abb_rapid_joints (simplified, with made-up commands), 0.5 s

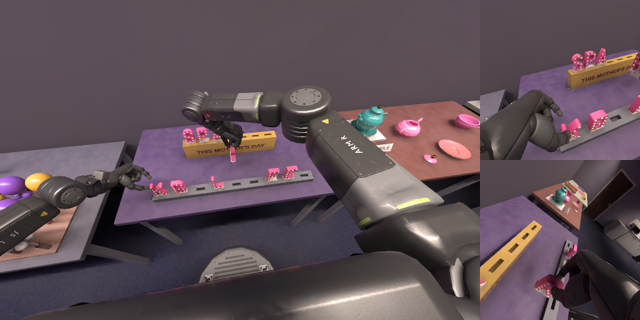R joints 88 -2 -103 59 -102 111 -27, 511 -45 936, 0 0 -100, -6 -100 0, 6, tips 15 31 124, 16 59 126, 7 45 63, -10 43 56, -22 42 51. L joints 12 73 -32 111 -109 32 -143, 421 296 880, 0 -50 -87, -100 0 0, 18, tips 15 -24 124, 15 -70 126, 6 -43 74, -10 -40 66, -22 -39 59. Torso joints 332. Base. Head -8 52. Camera 74 -8 1416, 60 -9 -80, -15 -99 0
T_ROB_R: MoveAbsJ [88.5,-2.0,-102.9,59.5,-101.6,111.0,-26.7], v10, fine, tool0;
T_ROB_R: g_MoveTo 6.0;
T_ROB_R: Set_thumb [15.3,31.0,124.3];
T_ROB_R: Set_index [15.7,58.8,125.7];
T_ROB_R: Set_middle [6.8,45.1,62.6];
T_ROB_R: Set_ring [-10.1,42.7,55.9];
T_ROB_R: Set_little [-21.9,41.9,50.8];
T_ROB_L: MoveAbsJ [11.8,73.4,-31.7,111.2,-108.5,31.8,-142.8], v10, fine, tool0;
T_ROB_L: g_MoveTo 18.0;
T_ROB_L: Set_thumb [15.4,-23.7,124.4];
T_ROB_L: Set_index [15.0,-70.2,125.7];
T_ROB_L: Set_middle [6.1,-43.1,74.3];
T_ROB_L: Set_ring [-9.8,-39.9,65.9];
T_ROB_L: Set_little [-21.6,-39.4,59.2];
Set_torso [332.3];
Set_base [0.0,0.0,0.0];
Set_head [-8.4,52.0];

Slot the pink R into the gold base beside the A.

T_ROB_R: MoveAbsJ [93.0,1.1,-107.0,67.8,-106.9,102.4,-43.0], v80, fine, tool0;
T_ROB_R: g_MoveTo 0.0;
T_ROB_R: Set_thumb [16.8,42.9,121.1];
T_ROB_R: Set_index [17.6,47.1,122.0];
T_ROB_R: Set_middle [6.7,45.1,62.5];
T_ROB_R: Set_ring [-10.2,42.9,55.8];
T_ROB_R: Set_little [-21.5,41.9,50.7];
T_ROB_L: MoveAbsJ [11.8,73.5,-31.6,111.3,-108.5,31.8,-142.7], v10, fine, tool0;
T_ROB_L: g_MoveTo 18.1;
T_ROB_L: Set_thumb [15.5,-23.6,124.4];
T_ROB_L: Set_index [14.8,-70.0,125.7];
T_ROB_L: Set_middle [5.7,-43.3,73.9];
T_ROB_L: Set_ring [-9.9,-39.8,66.3];
T_ROB_L: Set_little [-20.6,-38.7,59.4];
Set_base [-0.1,-0.1,0.0];
Set_head [-8.3,51.9];
